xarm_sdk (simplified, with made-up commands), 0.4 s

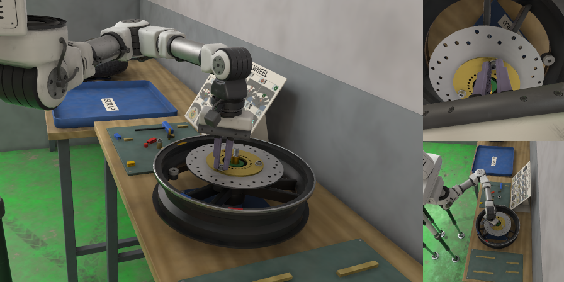R 611 -78 139, 0 0 -100, -85 53 0, 11. Base. Camera 249 -801 541, 38 83 -40, 92 -38 8
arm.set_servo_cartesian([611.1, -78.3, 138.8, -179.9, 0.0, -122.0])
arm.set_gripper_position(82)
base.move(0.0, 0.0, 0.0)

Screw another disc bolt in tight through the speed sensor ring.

arm.set_servo_cartesian([611.7, -76.8, 138.7, -179.9, 0.0, -171.9])
arm.set_gripper_position(0)
base.move(0.1, 0.0, 0.0)
